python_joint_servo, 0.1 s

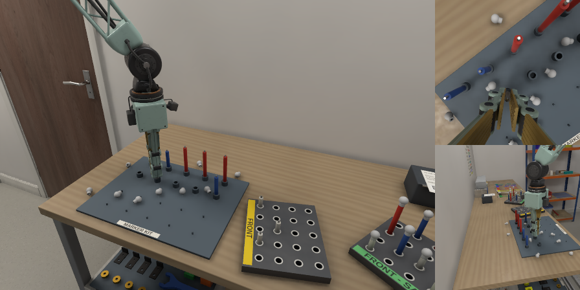R joints -4 31 115 0 34 1, 698 46 56, 0 0 -100, 5 -100 0, 10. Torso joints 77. Base. Camera 639 -701 547, 30 82 -48, 94 -33 1
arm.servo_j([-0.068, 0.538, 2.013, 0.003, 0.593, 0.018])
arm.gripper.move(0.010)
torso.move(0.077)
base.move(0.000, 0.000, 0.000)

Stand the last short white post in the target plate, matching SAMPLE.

arm.servo_j([-0.068, 0.520, 2.007, 0.003, 0.615, 0.019])
arm.gripper.move(0.000)
